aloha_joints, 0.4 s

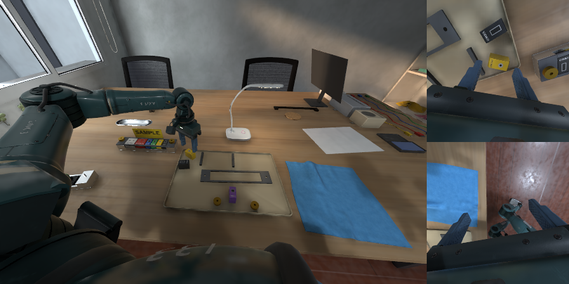R joints 133 85 -111 116 -77 107 -94, 340 -402 976, 0 1 -100, -81 -59 -1, 110. L joints 95 57 -102 96 -88 82 23, 478 313 826, -1 0 -100, 25 97 0, 58. Torso joints 290. Base. Head 24 40. Camera 107 34 1228, 70 31 -64, 41 -91 0
[1.657, 0.999, -1.787, 1.667, -1.534, 1.433, 0.407, 0.53, 2.316, 1.491, -1.944, 2.023, -1.350, 1.870, -1.648, 1.00, 0.290, 0.000, 0.000, 0.000, 0.418, 0.700]

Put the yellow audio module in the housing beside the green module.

[1.608, 0.986, -1.800, 1.646, -1.569, 1.377, 0.396, 0.53, 2.316, 1.492, -1.944, 2.023, -1.350, 1.871, -1.647, 1.00, 0.290, 0.000, 0.000, 0.000, 0.415, 0.700]
